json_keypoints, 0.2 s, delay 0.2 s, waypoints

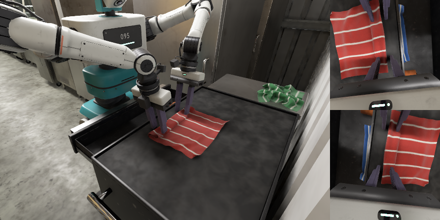R 434 -130 977, 3 20 -98, 100 0 3, 37. L 434 23 976, 3 -21 -98, -100 0 -3, 36. Base. Camera 780 -538 1382, -52 67 -53, 79 61 0
{"right": {"points": [430.4, -154.0, 1094.0, 406.3, -129.7, 975.6, 462.7, -129.9, 977.5]}, "left": {"points": [430.9, 48.9, 1093.3, 406.2, 23.2, 975.2, 462.6, 23.4, 976.9]}, "base": [0.0, 0.0, 0.000]}

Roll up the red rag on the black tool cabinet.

{"right": {"points": [435.7, -154.6, 1093.6, 417.8, -130.0, 975.9, 457.3, -130.2, 976.5]}, "left": {"points": [437.3, 49.8, 1091.5, 419.0, 24.3, 974.0, 458.4, 24.3, 974.4]}}
